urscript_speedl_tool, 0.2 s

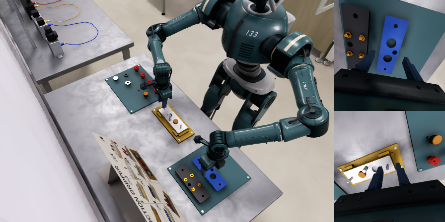R -21 952 810, 0 100 -1, -44 1 90, 33. L 182 975 476, 0 100 0, 83 0 56, 72. Base. Camera 1035, 0 78 62, 100 0 0

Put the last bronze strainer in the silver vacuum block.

speedl(in_tool([0.055, 0.259, 0.026, 0.00, 0.01, -0.53]), a=5) # right
rq_move(170) # right
speedl(in_tool([0.000, 0.000, 0.000, 0.00, 0.00, 0.00]), a=5) # left
rq_move(88) # left
set_base([0.000, 0.000, 0.00])
